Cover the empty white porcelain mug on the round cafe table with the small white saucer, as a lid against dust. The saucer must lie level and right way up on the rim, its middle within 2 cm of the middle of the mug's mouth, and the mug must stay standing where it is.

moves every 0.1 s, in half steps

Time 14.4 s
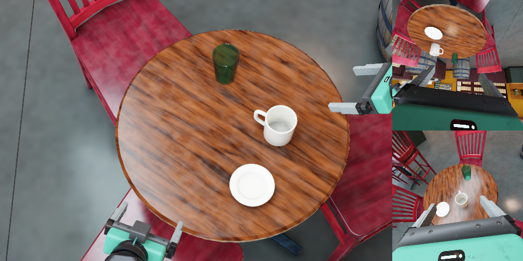C565 R574777404434566536556511582110e681799402 L471780334520563575406491533110e461807223

R501498498 L501498498500500500460
L505504497501502502460
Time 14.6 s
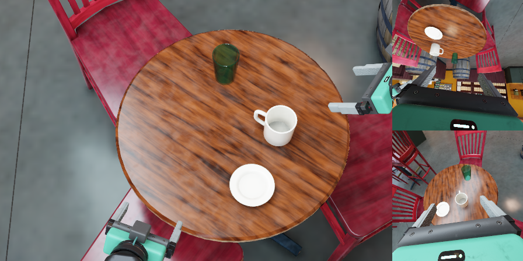C565 R574777404434566536556511582110e681799402 L471780334520563575406491533095e461807223

L513512498504504507460
L525526501506508514460
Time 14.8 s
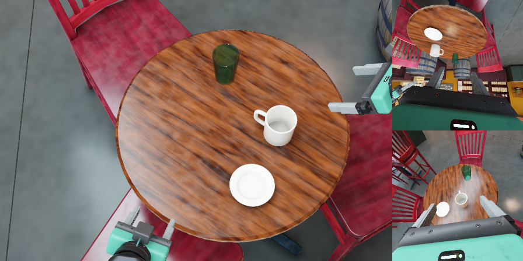C565 R574777404434566536556511582110e681799402 L473782334520563575407487535055e462808223

L539540503510514522474
L546552505513518527500
